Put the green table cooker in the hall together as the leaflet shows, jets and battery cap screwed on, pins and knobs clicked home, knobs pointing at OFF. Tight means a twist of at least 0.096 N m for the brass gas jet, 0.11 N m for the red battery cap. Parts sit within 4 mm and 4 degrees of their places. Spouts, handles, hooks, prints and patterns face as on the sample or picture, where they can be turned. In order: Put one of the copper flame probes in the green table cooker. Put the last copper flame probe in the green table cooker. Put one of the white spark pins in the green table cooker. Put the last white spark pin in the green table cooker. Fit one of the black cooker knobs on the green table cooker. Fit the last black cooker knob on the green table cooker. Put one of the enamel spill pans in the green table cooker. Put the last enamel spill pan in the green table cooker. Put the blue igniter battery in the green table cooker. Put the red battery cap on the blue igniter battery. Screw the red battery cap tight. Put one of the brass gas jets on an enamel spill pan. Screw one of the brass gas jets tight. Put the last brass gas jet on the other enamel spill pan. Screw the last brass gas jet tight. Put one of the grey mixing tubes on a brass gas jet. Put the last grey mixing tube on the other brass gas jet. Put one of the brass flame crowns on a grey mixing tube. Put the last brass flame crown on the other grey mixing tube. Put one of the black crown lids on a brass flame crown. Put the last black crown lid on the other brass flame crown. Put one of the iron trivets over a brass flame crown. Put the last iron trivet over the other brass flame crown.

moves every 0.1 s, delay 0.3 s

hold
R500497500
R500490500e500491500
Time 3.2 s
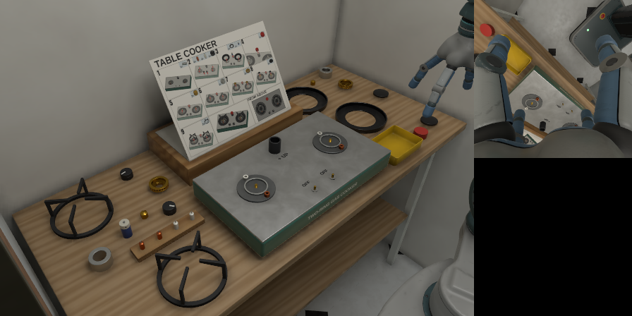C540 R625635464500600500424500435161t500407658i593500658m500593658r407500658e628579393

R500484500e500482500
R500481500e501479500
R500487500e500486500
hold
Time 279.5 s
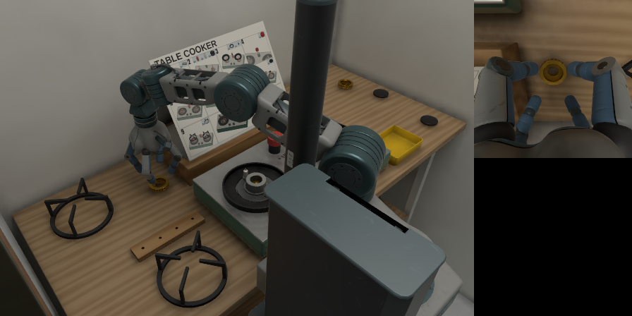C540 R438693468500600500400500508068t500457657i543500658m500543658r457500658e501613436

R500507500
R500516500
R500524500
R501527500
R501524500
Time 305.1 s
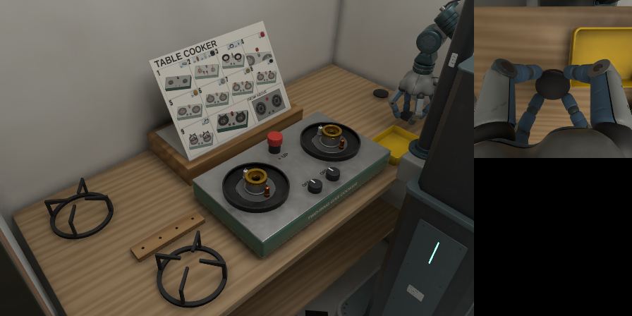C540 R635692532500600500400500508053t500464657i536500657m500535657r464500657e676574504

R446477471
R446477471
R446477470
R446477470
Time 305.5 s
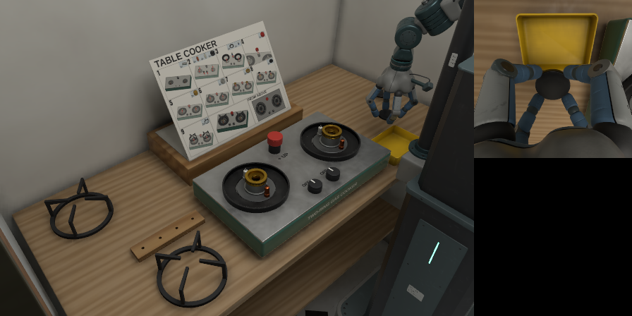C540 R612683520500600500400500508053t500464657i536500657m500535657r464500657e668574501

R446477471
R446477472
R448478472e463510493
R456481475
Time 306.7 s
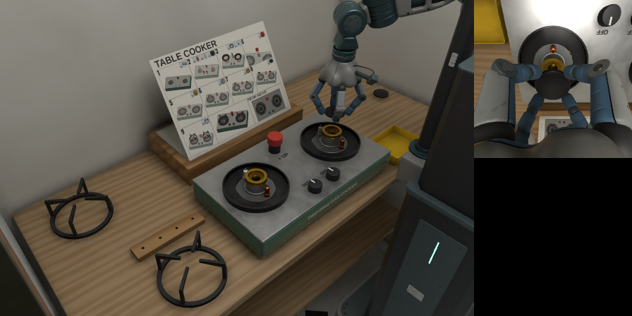C540 R566663495500600500400500508053t500464657i536500657m500535657r464500657e635579496

R500512500
R499524501
R500531501
R500529500
R501522500
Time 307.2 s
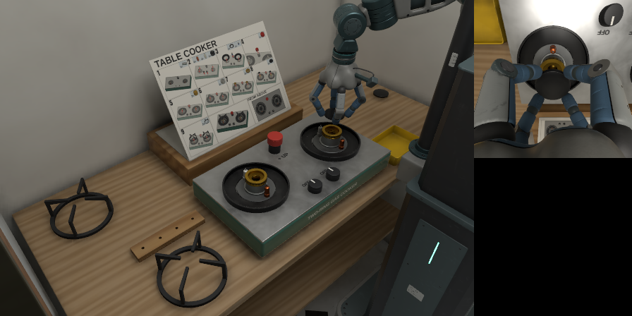C540 R566667495500600500400500508053t500464657i536500657m500535657r464500657e635579496

R500514500
R501506500
hold
hold
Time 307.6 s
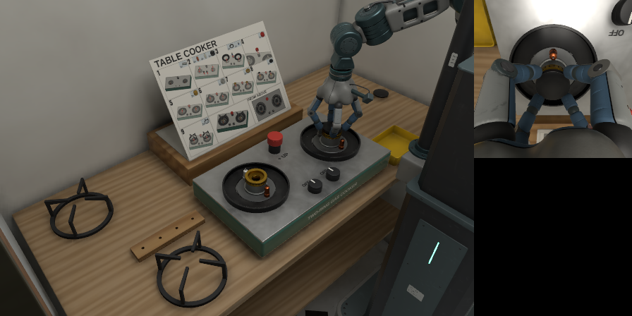C540 R566677495500600500400500508053t500464657i536500657m500535657r464500657e632582496

R500500500
hold
Rt500503499i493500498m500494498r506500498
Rt500499500i501500500m500500501r501500500
R500499500t500498500i502500500m500502500r498500500
Rt500496500i504500500m500504500r496500500
R500493500t500494500i507500500m500507500r493500500
R500483500m500507500
R507477510
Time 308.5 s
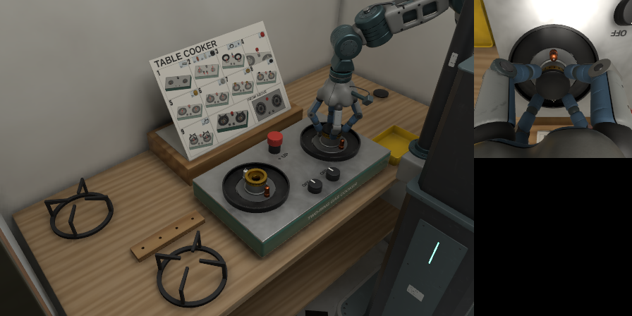C540 R566678495500600500400500508056t500462657i537500657m500537657r463500657e631582496

R519479527
R530485543
R534491550
R535496552
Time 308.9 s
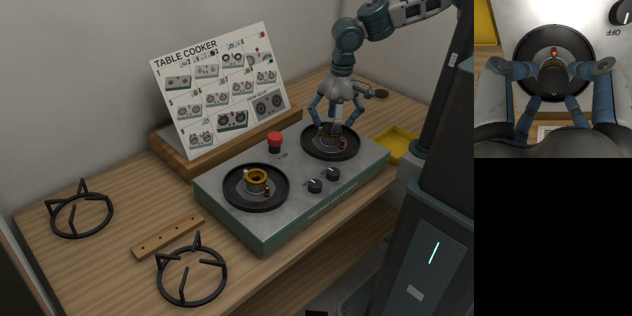C540 R566672496500600500400500508068t500456657i544500657m500543657r457500657e634580496

R536498552
R536499552
R535499552
R535500552
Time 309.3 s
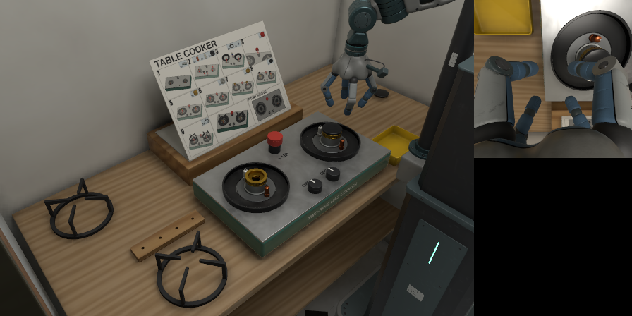C540 R578668513499600500400499508069t500456657i544500657m500544657r456500657e646578502

R536501552
R536500552
R536500552
R535500552
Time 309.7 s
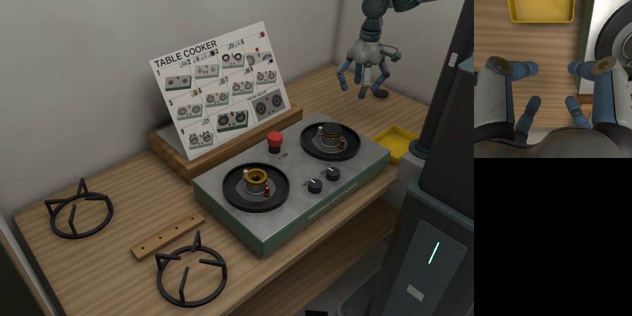C540 R595668537500600500400500508069t500456657i544500657m500544657r456500657e656577508

R535500552
R535502552
R535507552
R534516549
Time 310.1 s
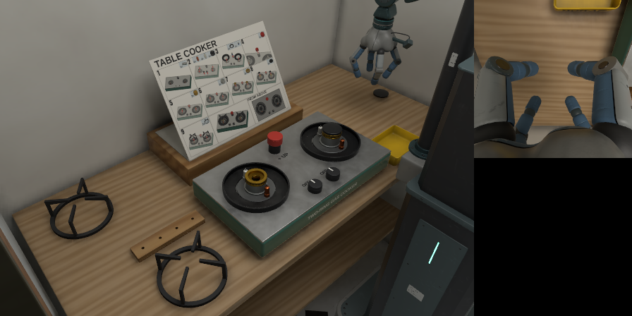C540 R610668559500600499400500508069t500456657i544500657m500544657r456500657e662579515

R531526546
R526536538
R518545527
R511545516
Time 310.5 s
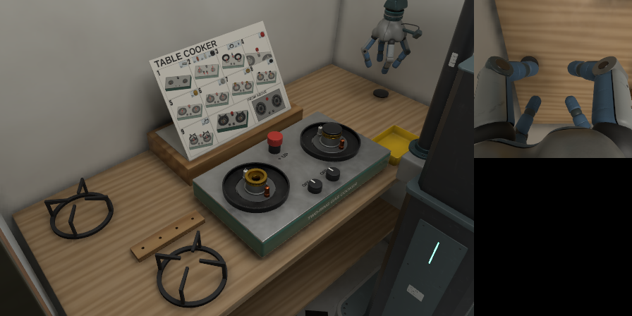C540 R625671580500600499400500508069t500456657i544500657m500544657r456500657e665583525

R504536507
R501522502
R500510500
hold
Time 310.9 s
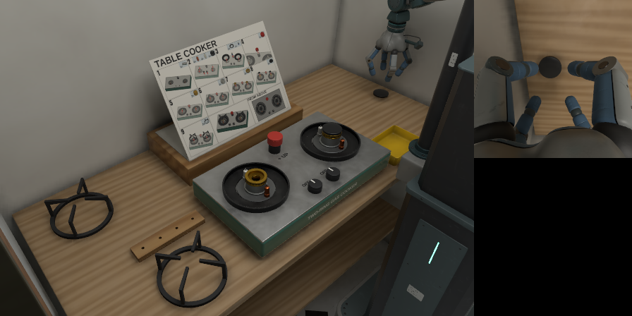C540 R633688593500600499400500508069t500456657i544500657m500544657r456500657e665592536

hold
hold
R500507500
R500515500
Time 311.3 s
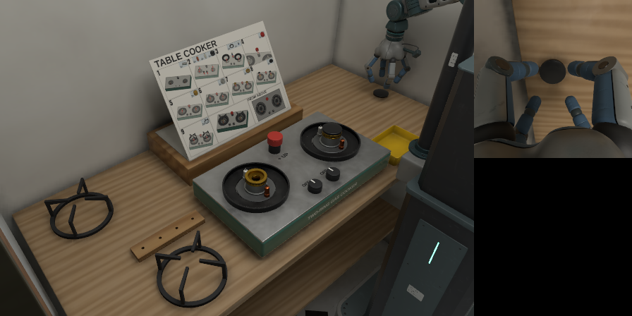C540 R634694593500600500400500508069t500456657i544500657m500544657r456500657e664594538

R501524500
R501527501
R501525500
R500518500
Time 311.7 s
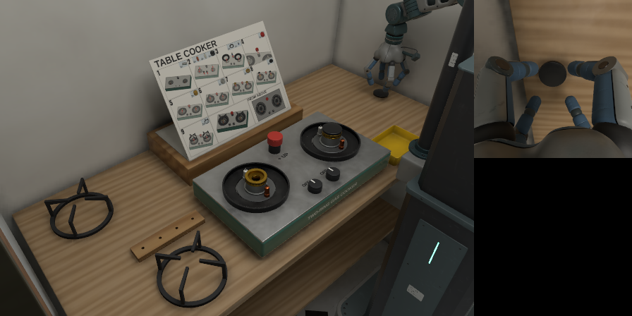C540 R634698594500600500400500508069t500456657i544500657m500544657r456500657e664595539

R499509500
R500503500
R500500500
hold
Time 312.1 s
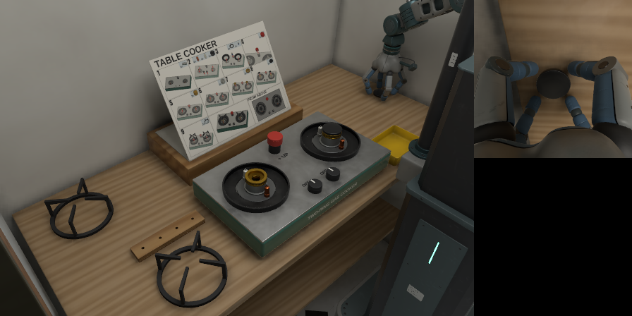C540 R634707594500600500400500508069t500456657i544500657m500544657r456500657e662600542

hold
Rt500511500i488500500m500489500r511500500
hold
Rt500501500i499500500m500499500r501500500
Rt500501499i495500498m500495498r504500498
Rt500505498i490500496m500490497r509500497
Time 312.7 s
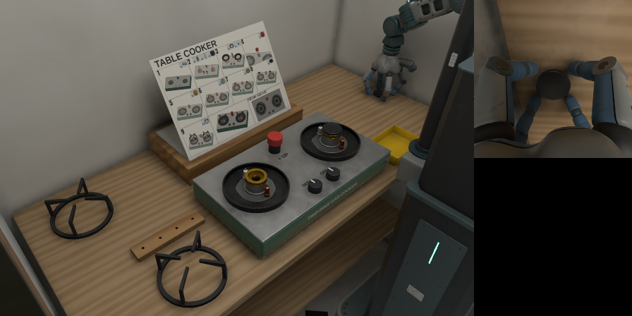C540 R634707594500600500400500508066t500458657i543500657m500543657r458500657e662600542

Rt500510497i484500495m500485495r515500495
Ri486500496r514500496
Rm500487496
R500499500t500507498
R500498500
R500493497
R499484492
R498474481
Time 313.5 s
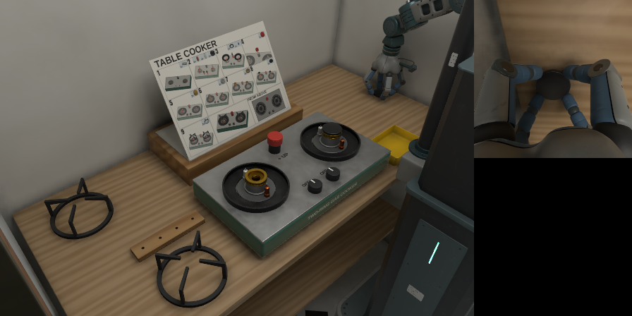C540 R634707594500600500400500508052t500464656i536500657m500536657r464500656e662600542

R497465468
R496460457
R496457452
R496457451
